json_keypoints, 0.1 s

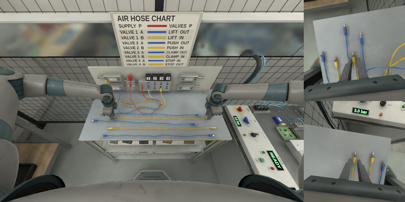R 527 -398 32, -1 -15 -99, -100 -1 1, 23. L 528 279 28, 0 14 -99, 100 0 0, 19. Base. Head 0 53. Camera 131 0 736, 60 0 -80, 0 -100 0
{"right": {"points": [527.9, -379.9, 150.6, 548.8, -397.9, 31.9, 505.4, -398.3, 32.2]}, "left": {"points": [527.9, 262.3, 146.4, 547.3, 279.0, 27.5, 507.9, 279.0, 27.6]}, "base": [0.0, 0.0, 0.000], "head": [-0.001, 0.920]}

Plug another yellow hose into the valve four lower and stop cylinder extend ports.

{"right": {"points": [527.3, -381.3, 135.6, 548.8, -399.3, 16.9, 505.4, -399.7, 17.0]}, "left": {"points": [528.8, 263.9, 135.6, 548.3, 280.7, 16.7, 508.9, 280.6, 16.8]}, "base": [-0.1, -0.1, 0.000]}
